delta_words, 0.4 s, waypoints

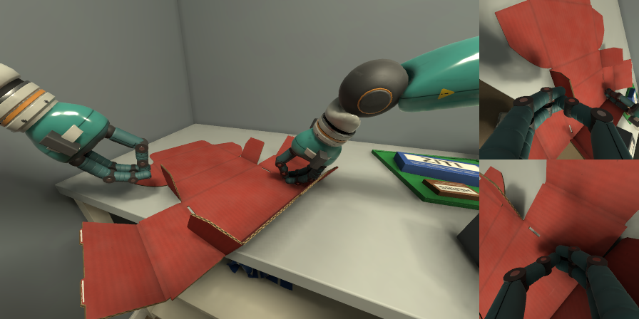R 124 224 334, -23 88 42, 94 31 -13, 0, tips 0 -7 143, 12 3 146, -12 1 143. L -186 163 264, 46 79 40, 78 -57 25, 0, tips 0 2 140, 12 1 144, -12 1 144. Base. Head 0 28. Camera 1064, 0 47 88, 100 0 0

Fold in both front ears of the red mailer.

R right 1 down 3 tipaway 0t500500500i500500500m500506503 L right 8 down 46 away 7 tipaway 0t500507503i500495502m500495502 B500500500
